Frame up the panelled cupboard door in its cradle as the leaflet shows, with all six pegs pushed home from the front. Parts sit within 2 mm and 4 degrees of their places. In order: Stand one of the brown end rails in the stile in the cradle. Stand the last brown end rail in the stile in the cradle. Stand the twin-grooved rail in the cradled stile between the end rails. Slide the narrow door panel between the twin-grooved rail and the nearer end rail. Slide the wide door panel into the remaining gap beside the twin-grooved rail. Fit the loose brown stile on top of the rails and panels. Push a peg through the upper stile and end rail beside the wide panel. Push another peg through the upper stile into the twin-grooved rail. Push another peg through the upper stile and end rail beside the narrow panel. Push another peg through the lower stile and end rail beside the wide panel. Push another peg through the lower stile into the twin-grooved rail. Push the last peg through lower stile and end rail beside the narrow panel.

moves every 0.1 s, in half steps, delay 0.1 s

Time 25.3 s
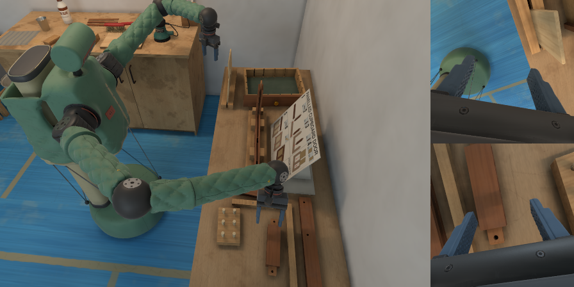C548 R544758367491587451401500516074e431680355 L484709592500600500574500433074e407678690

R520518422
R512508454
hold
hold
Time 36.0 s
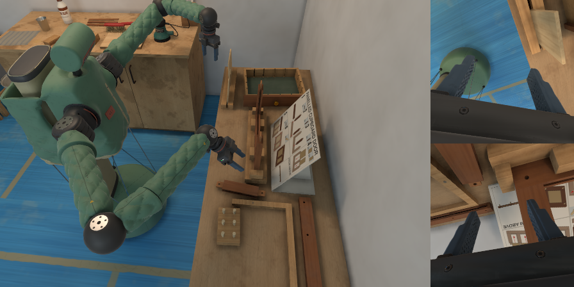C548 R520743434564577492514498599066e410694337 L484709592500600500574500433074e408678690

R458496422512506572500
R464500422514506572500
R470512428514504572500e524498514
R486536454514504572500e558502534
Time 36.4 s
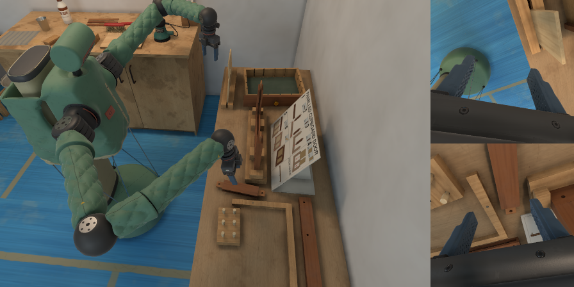C548 R512743416513599501520497598074e406691335 L484709592500600500574500433074e408678690

R504554490512504570500e592508556
R516564520510506568500e612520572
R522556538508504560500e610522578
R520548544508504548500
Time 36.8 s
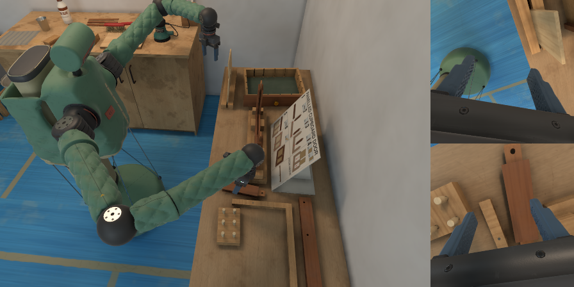C548 R514755418467594509524499597074e424693347 L484709592500600500574500433074e408678690

R516538540506504536500
R508522524504502520500
hold
R498498500500500500500
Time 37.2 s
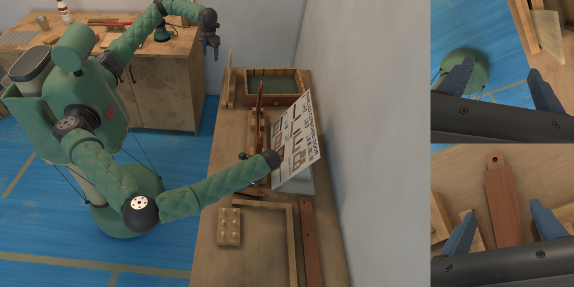C548 R517761423451586513525500597074e433697354 L484709592500600500574500432074e408678690

hold
hold
hold
R488516502
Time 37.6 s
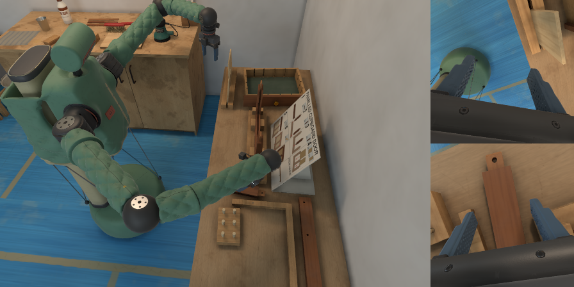C548 R517761423451587513525500597074e433697354 L484709592500600500574500433074e407678690

R476536504
R468550504
R470550506e500522498
R474542506e504516502
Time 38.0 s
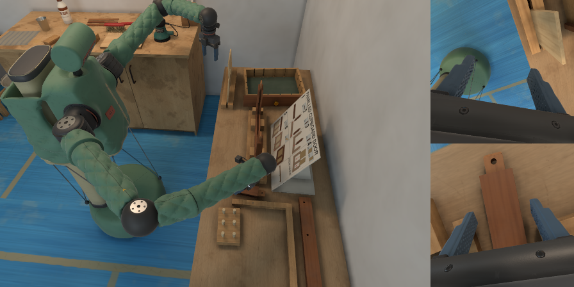C548 R512770424451587513525500597074e431701352 L484709592500600500574500433074e407678690

R480530506
R486516502
R494504502
R498498500
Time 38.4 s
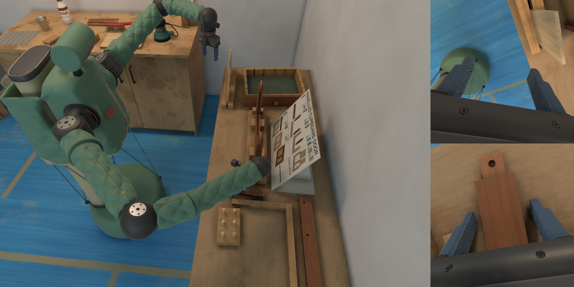C548 R509775425452587513525500597074e430702351 L484709592500600500574500433074e407678690

R498498500500500500460
R498498500500500500460
R498496500500500500460
R498496500500500500460
R498496498500500500490
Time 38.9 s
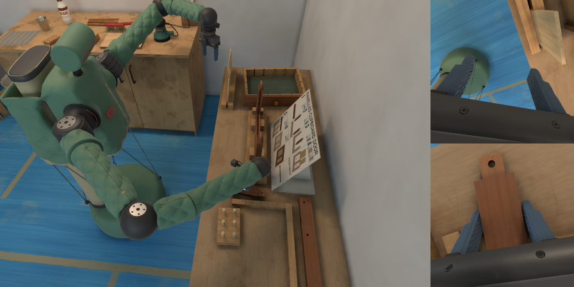C548 R509775425451586513525500597050e431702351 L484709592500600500574500433074e408678690

R498496500500500500490
R498496500500500498490
hold
hold
hold
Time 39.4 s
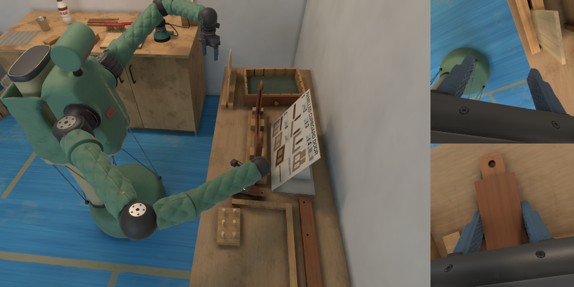C548 R509775425452587512525500597050e430702351 L484709592500600500574500433074e407678690

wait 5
R498496500
hold
hold
R474486508498500498500
R448472518498500492500
R428458530496498480500
R420448542496498470500e452476464
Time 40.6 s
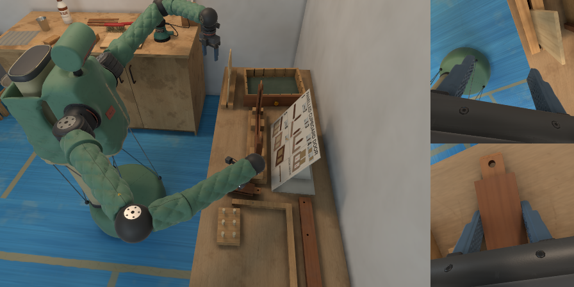C548 R503772428455589511525500597050e427701348 L484709592500600500574500433074e408678690

R422440562494496460500e458466472
R438434578492496454500e474460486
R462430598490496448500
R488428610490496442500
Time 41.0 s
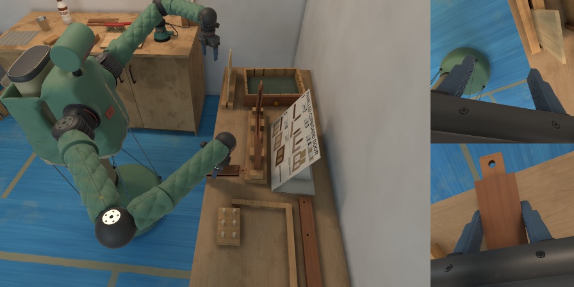C548 R489760441483598505522499597050e417694342 L484709592500600500574500433074e407678690

R514430614490496440500
R532434614490496440500e564452558
R552434614490494438500e576452574
R570438608490494436500e578452584
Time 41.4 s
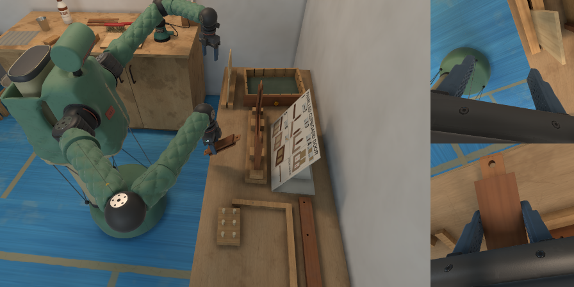C548 R493746464525597497519498598050e425685349 L484709592500600500574500433074e408678690

R590444596490494438500
R608450580490496440500
R624464552490496444500e560496570
R632476527492496446500e548508556
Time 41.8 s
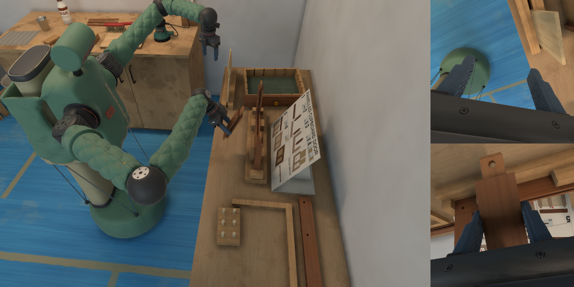C548 R516735485567574492514499599050e443676369 L484709592500600500574500433074e408678689

R622488502492496456500e532520532
R608496488494498464500e526528524
R592502480494498472500e520530516
R570504478496498480500e514526510
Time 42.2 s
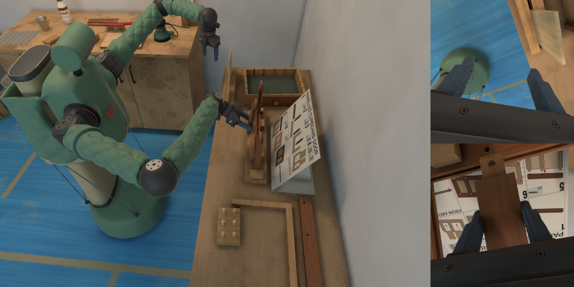C548 R538734485584554491511500599050e447679374 L484709592500600500574500433074e408678690

R540502484498500488500
hold
hold
hold
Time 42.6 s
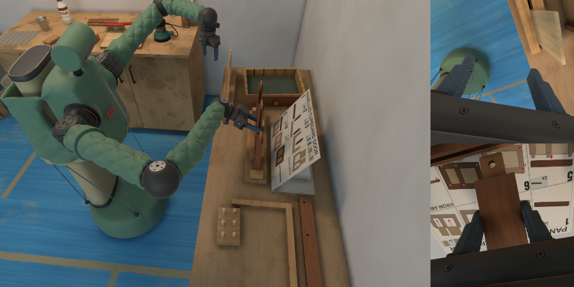C548 R543734483586550491511500599050e448681374 L484709592500600500574500433074e408678690

hold
hold
R500500494
hold
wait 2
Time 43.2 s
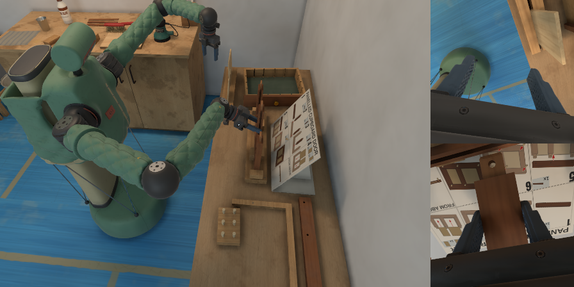C548 R544735483586550490511500599050e448681374 L484709592500600500574500433074e408678690

R496500498
R496506496
R496510496
R498512498
R498516498
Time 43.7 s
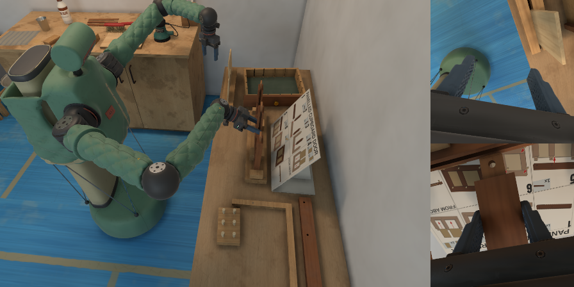C548 R543737482586550490511500599050e448683374 L484709592500600500574500433074e408678690

R498520498
R498524498e510512510
R498526498e510514510
R498526498
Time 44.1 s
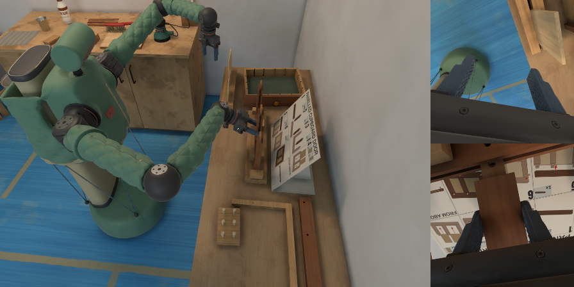C548 R544741483586550491511500599050e449684374 L484709592500600500574500433074e408678690

R498524498
R498512498
hold
hold
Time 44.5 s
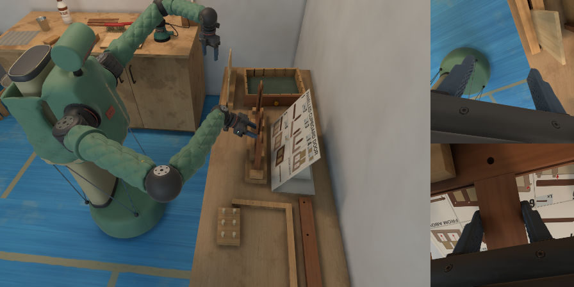C548 R544746483586549490511500599050e449687374 L484709592500600500574500433074e408678690

hold
R498502498500500500516
hold
hold
hold
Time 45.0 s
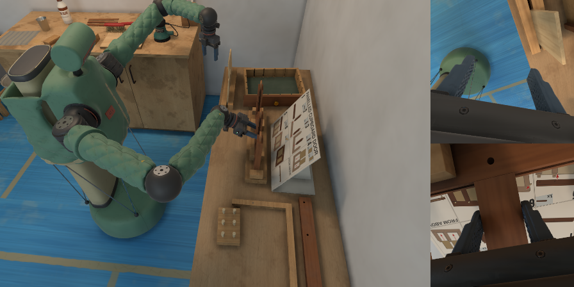C548 R543746482586549490511500599066e449687374 L484709592500600500574500433074e408678690

hold
hold
hold
hold
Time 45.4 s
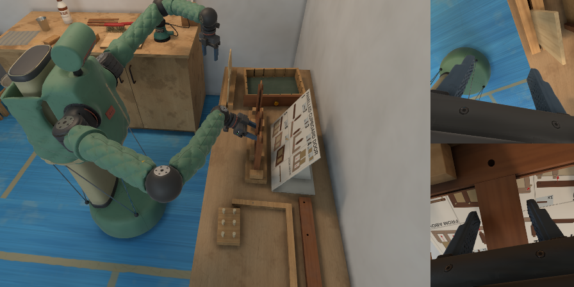C548 R543746483586549490511500599066e449687374 L484709592500600500574500433074e408678690

R498496500
hold
hold
hold
R468488502 L522500486494486502500
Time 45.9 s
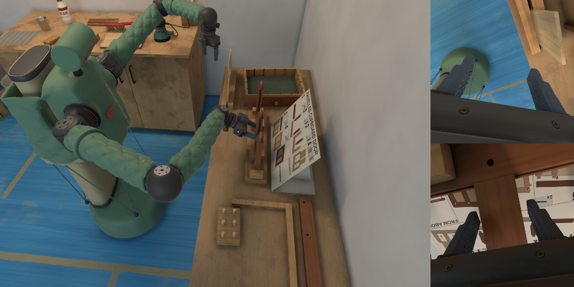C548 R543746483586549490511500599066e450687374 L484709592500600500574500433074e408678690

R438480502500500502500e492492490 L546506476488470506470
R416468498502500508500e482476482 L564512468480456510500
R412458488502500518500e472466472 L566514468476450510500
R408444474504500532500e460460466 L566518468476446510500
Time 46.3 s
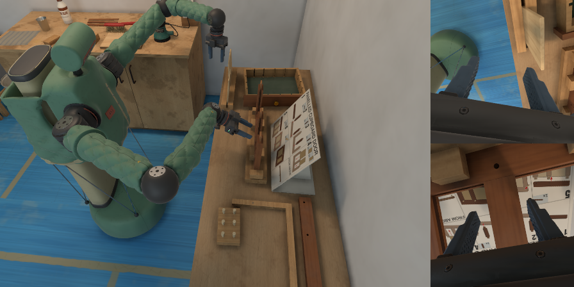C548 R531742483585552491511500599066e447684372 L494711587496599489587498451051e413678687

R404434464504500546500e450452458 L566522466476446510500
R400428454506500558500e442452454 L556532470478452508500
R396424450508500566500e442456456 L542538478482462506500
R392420450508500572500e448464462 L522528488490478502500
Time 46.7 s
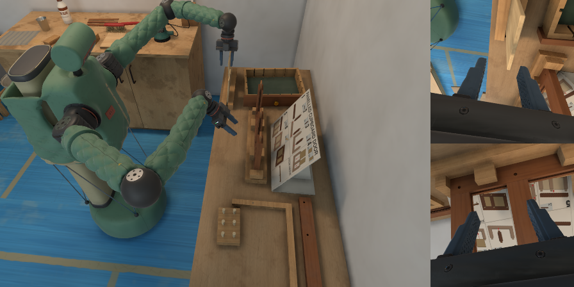C548 R512729476563577493510500599066e436674363 L507717581496596472599500485044e418680684

R390416450508500574500e454472468
R392418452508500568500e462480476
R400418452506500560500
R416426458504500546500
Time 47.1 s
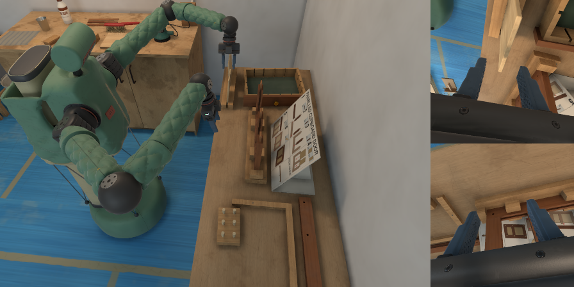C548 R488711465517599498510500599066e423667353 L509720581497595469600500491044e419682684

R430440464504500536500
R456462480502500520500
hold
hold
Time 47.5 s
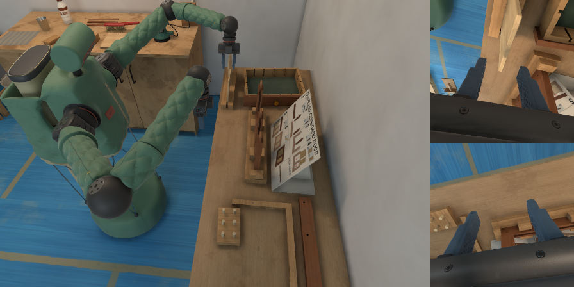C548 R479703461501600500510500599066e419666351 L509720580497595469600500491044e419682684

R498498498500500502500
hold
hold
hold
hold
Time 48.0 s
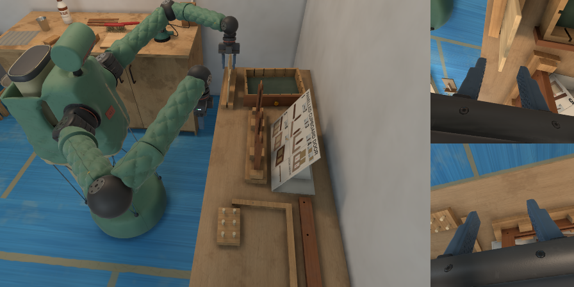C548 R479703460500600500510500599066e419666351 L509720580497595469600500491044e419682684

L496496498
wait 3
L496522498
L494548496500502500500e510514496
L494568496e510520498
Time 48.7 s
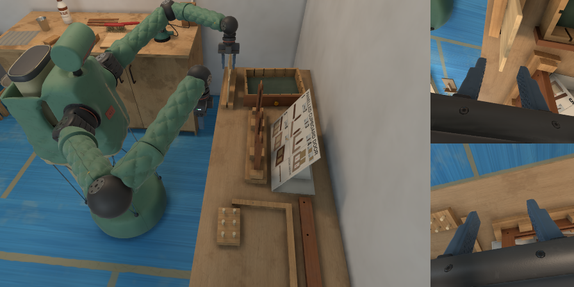C548 R479703460500600500510500599066e419666351 L508723580497595469600500491044e419684684

L496566498500502500500
L496558500
L496544500
L498524498
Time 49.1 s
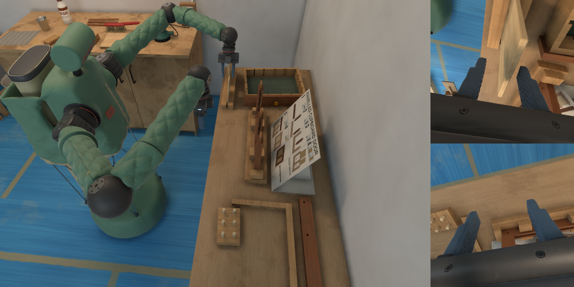C548 R479703461500600500510500599066e419666351 L508736580497595469599500490044e419688685

hold
hold
L498496500500500500460
L498496500500500500460
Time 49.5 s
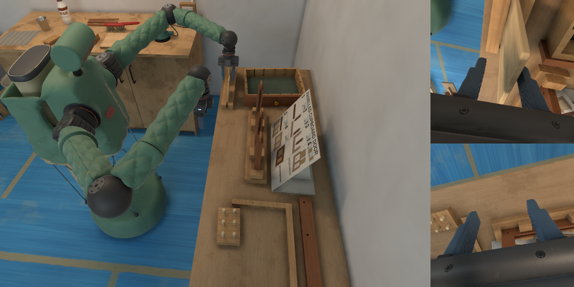C548 R479703461500600500510500599066e419666351 L508738580497595469599500490044e419688685

L498496500500500500460
L498496498500500500477
hold
hold
hold
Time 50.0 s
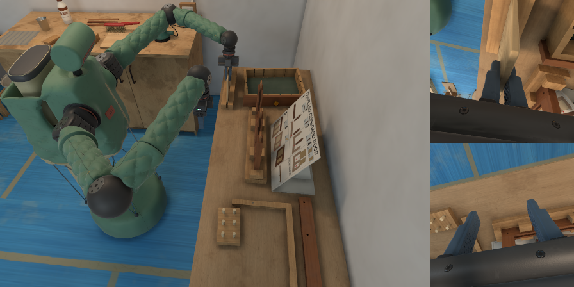C548 R479703461500600500510500599066e419666351 L508738580497595469599500490008e419688685

hold
L498484498
L498470498
L498454500
L496442500e508478490
L496430498e508470488
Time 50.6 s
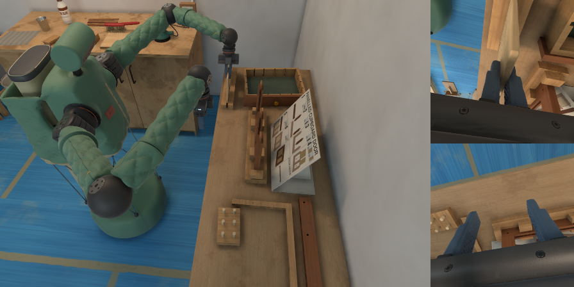C548 R479703461500600500510500599066e419666351 L508732580497595469599500490008e418686685

L498422494
L504414476
L512408452
L520412422
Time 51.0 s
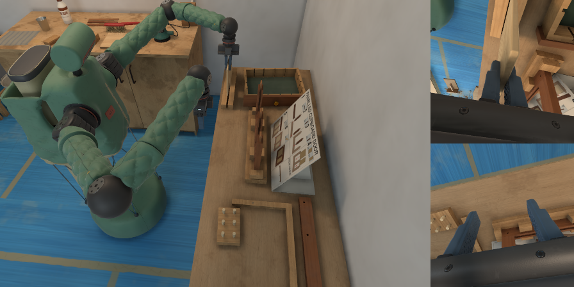C548 R479703461500600500510500599066e419666351 L509716577497595469599500490008e422679681

L526422400e574448424
L528432388e578448414
L530436380e578452408
L530444380e576460404
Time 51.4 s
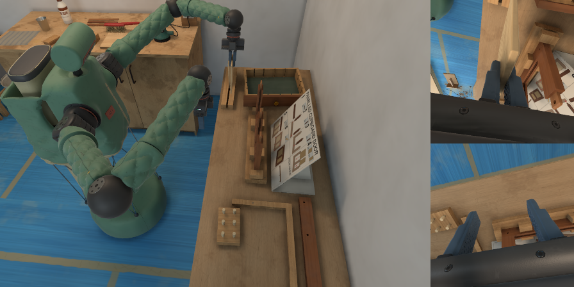C548 R479703460500600500510500599066e419666351 L513703560496595469599501489008e432671670

L530446380e574464400
L530448382e570468396
L530450382e566468392
L530452382e562470388
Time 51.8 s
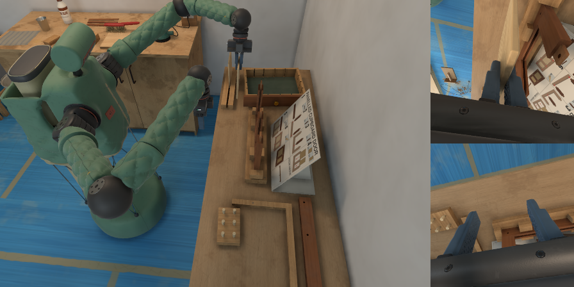C548 R479703460500600500510500599066e419666351 L521691533496595469599501489008e448660646

L530448380e558470382
L530448380e554474376
L530448380e548478372
L530448380e544480368
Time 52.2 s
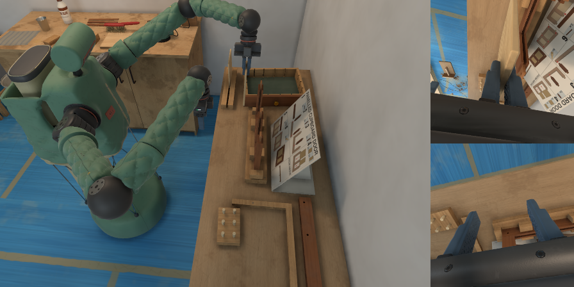C548 R479703460500600500510500599066e419666351 L528682508496595469599501489008e457652622

L530450384e538484366
L530456388e534488366
L530460388e528494362
L528468396e524498366
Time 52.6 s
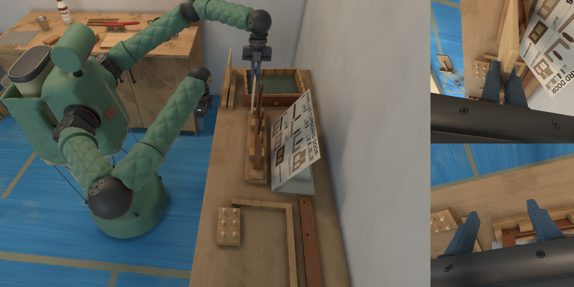C548 R479703460500600500510500599066e419666351 L533673486496595469599501489008e462649603

L524478410
L518496430
L512510450
L506512476
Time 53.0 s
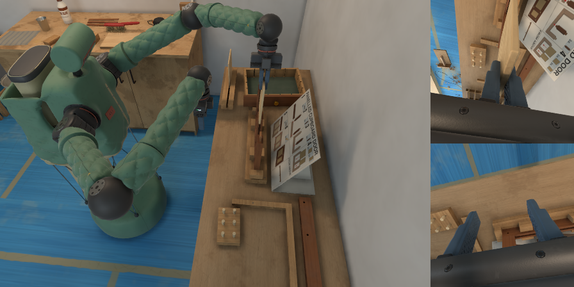C548 R479703460500600500510500599066e419665351 L539670465496595469599501489008e465648579

hold
hold
hold
hold
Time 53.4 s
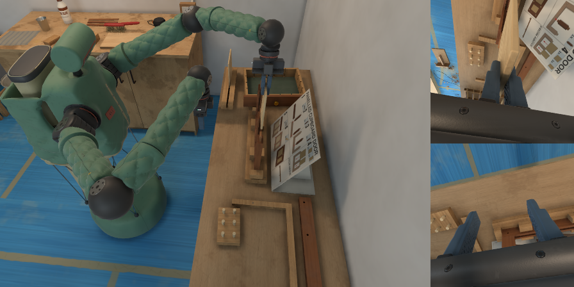C548 R479703460500600500510500599066e419665351 L540671463497595469599500490008e465648578

hold
L498498504
L498498508
hold
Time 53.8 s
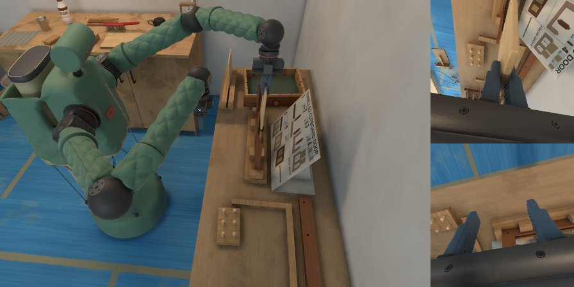C548 R479703460500600500510500599066e419665351 L540672463497595469599500490008e465648578

hold
hold
hold
L494506500
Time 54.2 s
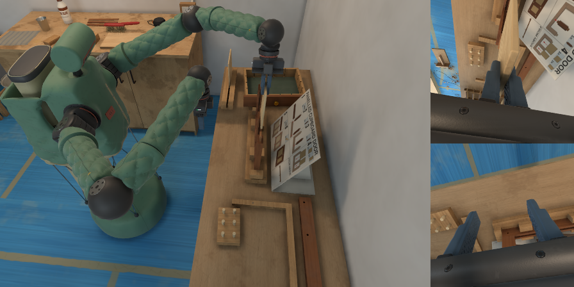C548 R479703460500600500510500599066e419665351 L540672464497595469599500490008e465648579

L494516502498500500500
L496526502
L498528504
L496530502
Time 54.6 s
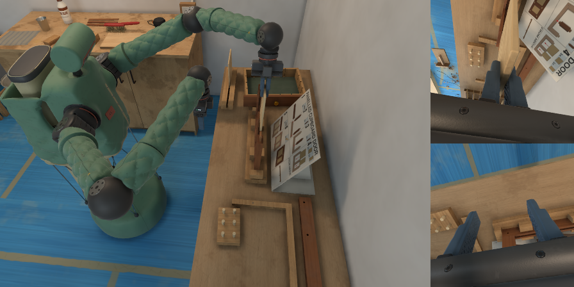C548 R479703460500600500510500599066e419665351 L539676463496595468599500490008e467651581

L496526502
L496522502
L498518504
L498520504
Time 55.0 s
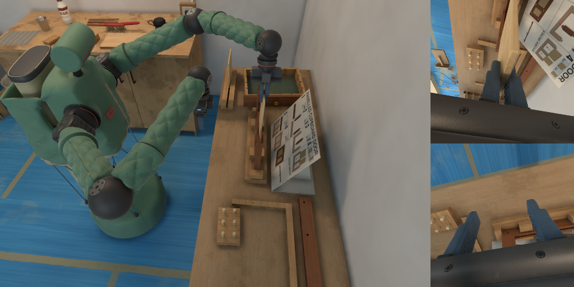C548 R479703460500600500510500599066e419665351 L539682463496595468599500490008e467653582

L498524502
L498516502
hold
hold
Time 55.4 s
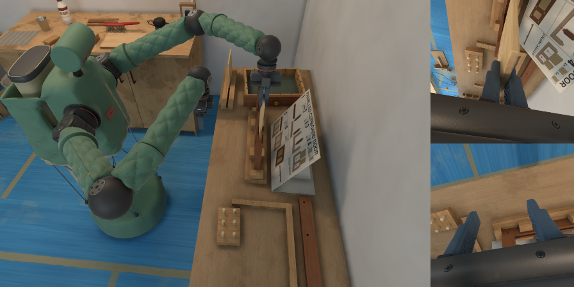C548 R479703460500600500510500599066e419665351 L540686463497595468599500489008e468655583

hold
hold
L496518502e508516486
L496544502e512528492
L498568502e516540498
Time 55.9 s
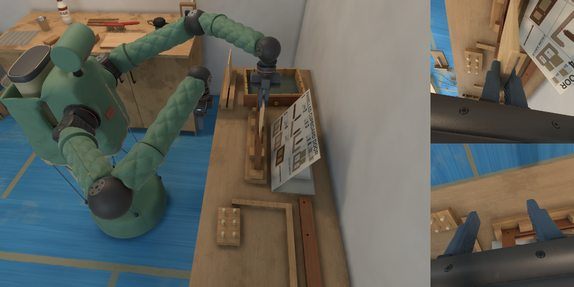C548 R479703460500600500510500599066e419665351 L539690463497595468599500490008e469656584

L498580504
L498584504
L498582504
L496572502
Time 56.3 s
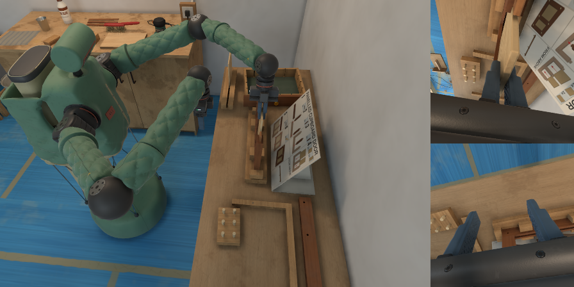C548 R479703460500600500510500599066e419665351 L540706464496595468599500490008e471662587

L496564502
L496552502
L498538502
L498528502e508522486
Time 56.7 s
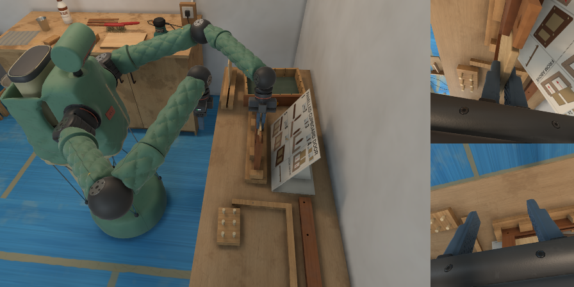C548 R479703460500600500510500599066e419665351 L539719463497595468599500489008e473668589

L498518502
L498512502
L498510504
L498504504
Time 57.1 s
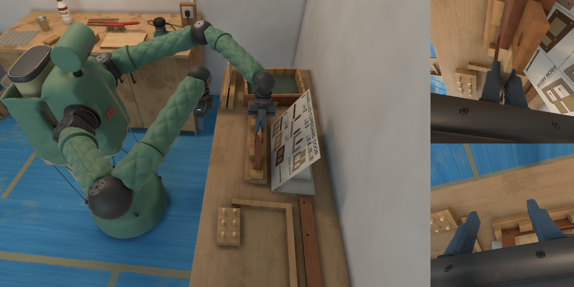C548 R479703460500600500510500599066e419665351 L539723463497595468599500489008e473670589

hold
hold
L498502502500500500522
hold
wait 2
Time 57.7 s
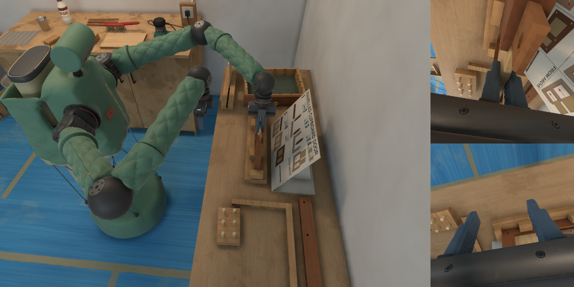C548 R479703460500600500510500599066e419665351 L539724463497595468599500489015e473671589

hold
hold
hold
hold
